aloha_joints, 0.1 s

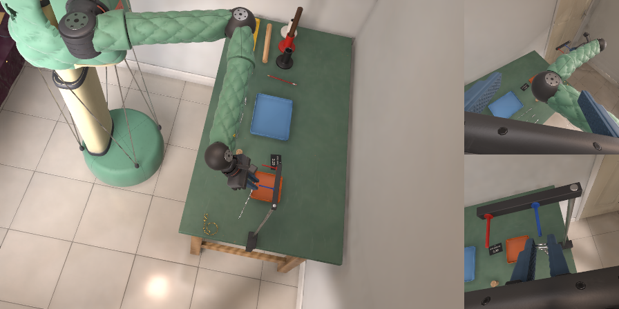R joints 96 -13 97 112 130 86 -96, 717 -671 472, 67 -9 -74, -13 -99 0, 17. L joints 94 29 -41 122 -94 87 36, 578 -24 910, 47 -69 -56, -84 -55 -3, 110. Torso joints 887. Camera 520 -1165 1682, 8 44 -89, 99 4 12
[1.649, 0.513, -0.716, 2.130, -1.647, 1.516, 0.623, 1.00, 1.678, -0.225, 1.684, 1.960, 2.260, 1.501, -1.670, 0.16, 0.887]

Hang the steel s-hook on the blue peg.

[1.649, 0.513, -0.716, 2.130, -1.647, 1.516, 0.623, 1.00, 1.676, -0.226, 1.685, 1.955, 2.262, 1.498, -1.665, 0.13, 0.887]
